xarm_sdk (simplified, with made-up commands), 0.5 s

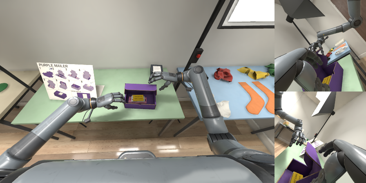R 531 -136 207, 4 63 -78, 17 76 62, 86, tips 16 -4 123, 28 98 125, 6 98 125, -17 98 121. L 422 104 153, 20 -61 -77, -26 73 -64, 57, tips 17 -10 124, 27 -84 125, 6 -84 125, -16 -84 121. Base. Head -1 52. Camera 125 -2 662, 62 -2 -79, -2 -100 0
right.set_servo_cartesian([531.4, -135.7, 207.1, 141.4, -4.6, 171.1])
right.set_gripper_position(758)
right.move_thumb(16.5, -4.1, 123.5)
right.move_index(28.3, 98.0, 124.9)
right.move_middle(5.6, 98.1, 124.7)
right.move_ring(-17.1, 97.5, 121.3)
left.set_servo_cartesian([421.7, 104.1, 153.3, -140.4, -0.6, -160.9])
left.set_gripper_position(509)
left.move_thumb(16.7, -9.7, 123.7)
left.move_index(26.9, -83.8, 124.8)
left.move_middle(5.6, -83.6, 124.7)
left.move_ring(-15.9, -83.9, 121.2)
base.move(0.0, 0.0, 0.0)
head.move(-1.4, 52.0)

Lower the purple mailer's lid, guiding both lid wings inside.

right.set_servo_cartesian([531.6, -135.7, 207.0, 141.4, -4.6, 171.1])
right.set_gripper_position(754)
right.move_thumb(16.6, -3.9, 123.5)
right.move_index(28.1, 97.9, 124.9)
right.move_middle(5.6, 98.2, 124.7)
right.move_ring(-17.0, 97.7, 121.3)
left.set_servo_cartesian([467.1, 142.8, 195.2, -140.4, -0.6, -168.6])
left.set_gripper_position(656)
left.move_thumb(16.6, -2.1, 123.8)
left.move_index(27.4, -90.7, 124.9)
left.move_middle(5.6, -91.5, 124.8)
left.move_ring(-16.3, -90.9, 121.3)
head.move(-1.6, 52.0)
